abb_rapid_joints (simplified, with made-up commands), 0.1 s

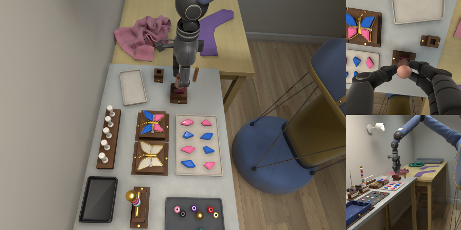R joints 131 21 -133 109 -55 27 -91, 734 -105 100, 0 -1 -100, -12 -99 1, 23, tips 0 -24 176, 15 22 178, -15 21 178. Torso joints 543. Camera 873 327 637, -14 -47 -87, -98 18 6
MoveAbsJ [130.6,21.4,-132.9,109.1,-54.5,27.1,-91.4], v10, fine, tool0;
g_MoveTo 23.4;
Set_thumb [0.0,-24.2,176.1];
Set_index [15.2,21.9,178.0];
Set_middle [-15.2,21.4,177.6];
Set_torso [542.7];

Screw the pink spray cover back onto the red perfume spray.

MoveAbsJ [128.5,22.9,-129.4,108.7,-58.4,25.9,-67.3], v150, fine, tool0;
g_MoveTo 8.4;
Set_thumb [0.0,2.8,164.0];
Set_index [15.2,-0.1,169.5];
Set_middle [-15.2,1.4,170.1];
